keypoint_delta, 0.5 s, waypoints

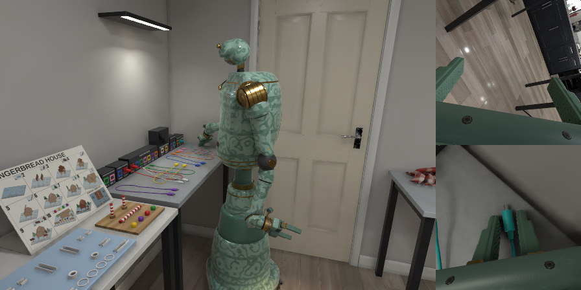R -131 561 2100, -39 77 51, 80 0 60, 22. L 367 746 1137, 94 32 -14, 14 -72 -68, 110. Base. Camera 1437, 0 26 97, 100 -1 0

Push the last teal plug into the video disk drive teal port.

R500502501518500512482501485 L500500500 B500500500
